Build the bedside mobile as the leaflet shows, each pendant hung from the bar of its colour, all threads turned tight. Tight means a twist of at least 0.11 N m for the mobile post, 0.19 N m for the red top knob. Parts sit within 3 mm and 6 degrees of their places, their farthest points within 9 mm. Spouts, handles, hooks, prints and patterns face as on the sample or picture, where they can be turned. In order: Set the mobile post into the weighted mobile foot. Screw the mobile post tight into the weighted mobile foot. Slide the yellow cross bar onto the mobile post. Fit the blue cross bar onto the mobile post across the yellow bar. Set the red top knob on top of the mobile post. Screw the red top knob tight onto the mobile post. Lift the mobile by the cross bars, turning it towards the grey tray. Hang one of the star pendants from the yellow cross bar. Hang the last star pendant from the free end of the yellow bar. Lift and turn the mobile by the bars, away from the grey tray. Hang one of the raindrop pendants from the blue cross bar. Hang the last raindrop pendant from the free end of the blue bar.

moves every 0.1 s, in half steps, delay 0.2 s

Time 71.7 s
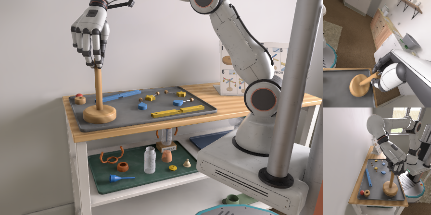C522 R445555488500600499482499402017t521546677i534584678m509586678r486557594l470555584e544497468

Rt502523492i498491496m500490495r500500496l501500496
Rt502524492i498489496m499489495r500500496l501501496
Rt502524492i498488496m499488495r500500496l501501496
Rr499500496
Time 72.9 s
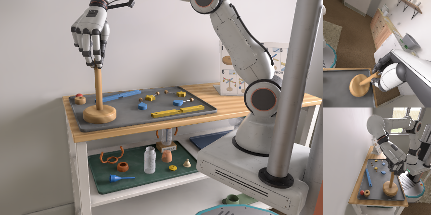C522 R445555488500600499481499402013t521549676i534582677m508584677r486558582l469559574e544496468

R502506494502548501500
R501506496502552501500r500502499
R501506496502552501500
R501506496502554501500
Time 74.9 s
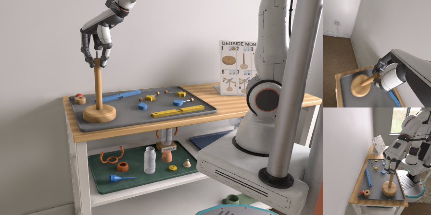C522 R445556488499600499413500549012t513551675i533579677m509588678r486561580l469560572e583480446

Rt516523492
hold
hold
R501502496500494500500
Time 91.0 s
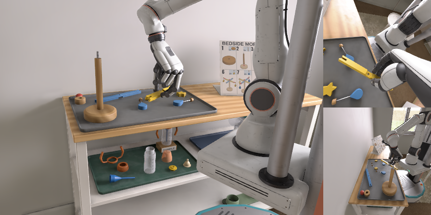C522 R503584503472595512584530455016t521546677i534583678m510583678r486560580l469559573e581480449

R475476492511470496500
R475476492509470495500
R477476494508470496500
R477476494508472496500
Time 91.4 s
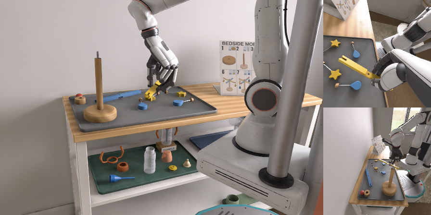C522 R498579503472595513592530477016t521546677i534583678m510583678r486560580l469559573e580480449

R477476494511472496500
R475476492511470496500
R475476492508470496500
R475476495508470496500
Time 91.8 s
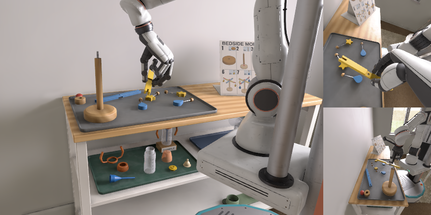C522 R493573502472595513596528500016t521546677i534583678m510583678r486560580l469559573e579480448

R477478494511470496500
R475476492511472496500
R475474492508472496500
R477476494508470496500
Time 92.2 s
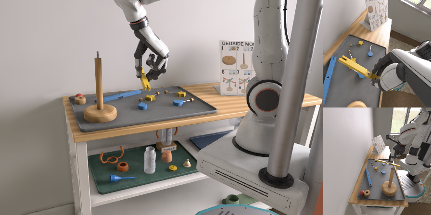C522 R486567502472595513593524527016t521546677i534583678m510583678r486560580l469559573e578480447

R478476492510470498500
R475476492510470498500
R477476494510472498500
R477476494511472496500
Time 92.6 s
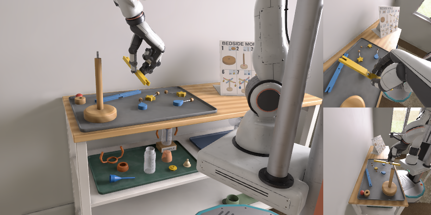C522 R482563501472595512586519546016t521546677i534583678m510583678r486560580l469559573e579480446

R475476492509470495500
R475476492508470496500t506537486m498483492r500501499
R477476494510470498500
R478476492510470498500
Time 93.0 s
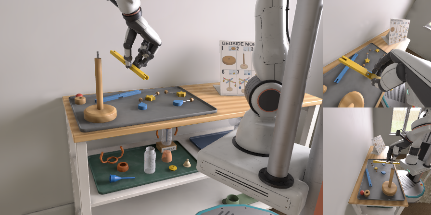C522 R476557501473595512574513566016t521546677i534583678m510583678r486560580l469559573e579480446

R476476491510470498500
R478476492510472498500
R478476492508472496500
R475476492508470496500
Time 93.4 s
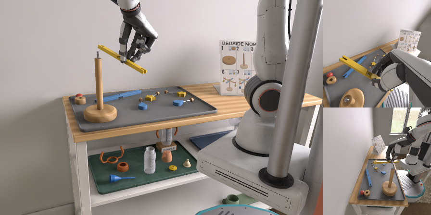C522 R471552501472595512557506582016t521546677i534583678m509583678r486561579l469559573e582480445

R475476492510470498500
R475476492510470498500
R478476492510470498500
R478476492510470498500
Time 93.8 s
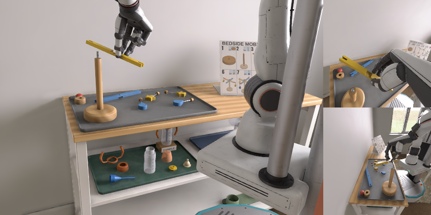C522 R465547500473595512538499593016t521546677i534583678m509583678r486561579l469559573e584480445

R478476492508470496500
R476478491508470496500
R479480490510470498500
R481482489510472498500
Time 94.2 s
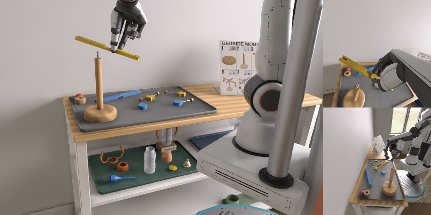C522 R460541500473596512515492599016t521546677i534583678m509583678r486561579l469559573e586480444

R483486489508470496500
R485490487507470495500
R486492488506470492500
R486496488503470487500
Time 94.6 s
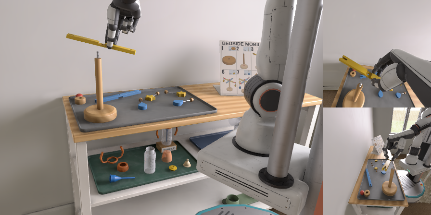C522 R456538499474596512492486599016t521546677i534583678m509583678r486561579l469559573e589480444

R489500488501470483500
R490504487498470480500
R490504487495470481500
R490504487494472479500
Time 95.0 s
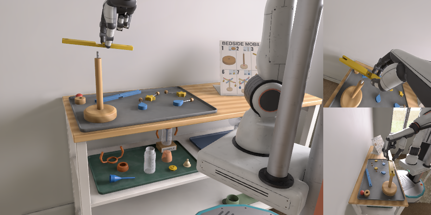C522 R453537497482598508468486594016t521546677i534583678m509583678r486561579l469559573e589480444

R493506489494476482500
R493506489493480486500
R496504492493488489500
R498502493496492492500
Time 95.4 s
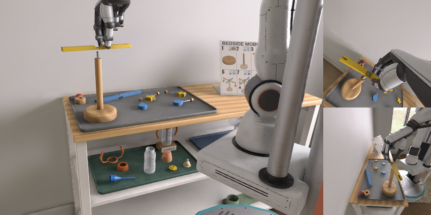C522 R452538495496600502449497586016t521546677i534583678m509583678r486561579l469559573e584480445

hold
R501500493
hold
hold
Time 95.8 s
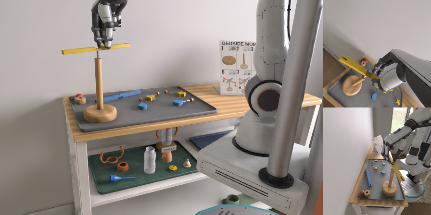C522 R451539495501600499444501583016t521546677i534583678m509583678r486561579l469559573e581480446

hold
hold
hold
R501502493
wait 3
R502500491500500503500t504537486
R503502490499500507500
R503502490501500508500
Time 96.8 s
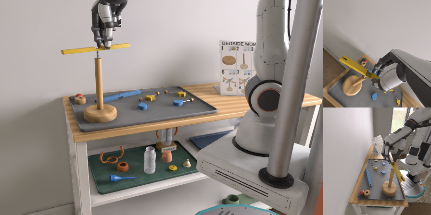C522 R451539495501600499444501583016t521546677i534583678m509583678r486561579l469559573e581480446

R504502493501500508500
hold
hold
hold
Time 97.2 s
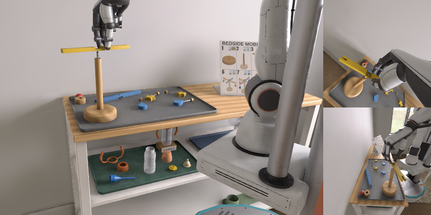C522 R451539494495600499444498583016t521546677i534583678m509583678r486561579l469559573e585480445

R501502493502500501500
R502502494
R502502494502500501500
R501504496
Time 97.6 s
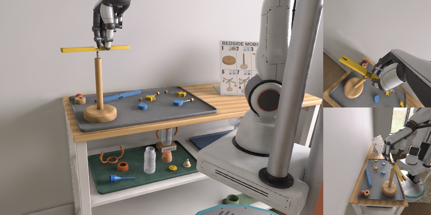C522 R451539494494600499444497583016t521546677i534583678m509583678r486561579l469559573e586480445

R502506494
R502508494
hold
R501504493
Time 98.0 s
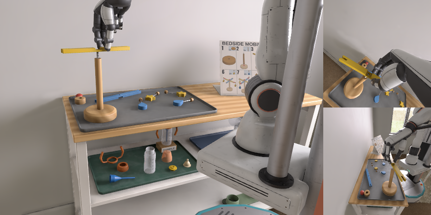C522 R451540494493600500444497583016t521546677i534583678m509583678r486561579l469559573e586480445

hold
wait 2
R501502493
R501506493503500500500
R501510493
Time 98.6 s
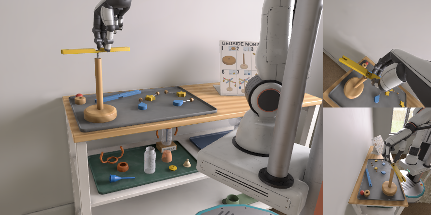C522 R451541494493600500444497583016t521546677i534583678m509583678r486561579l469559573e586480445

R501514493501500498500
R500514494501500498500
R500516494
R501516493
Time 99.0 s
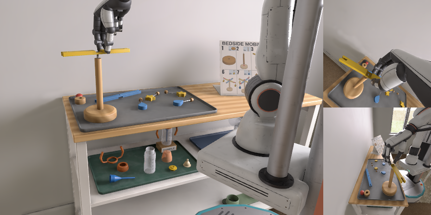C522 R451543494494600501444496583016t521546677i534583678m509583678r486561579l469559573e586480445

R502514494
R502510494
R502506494
hold
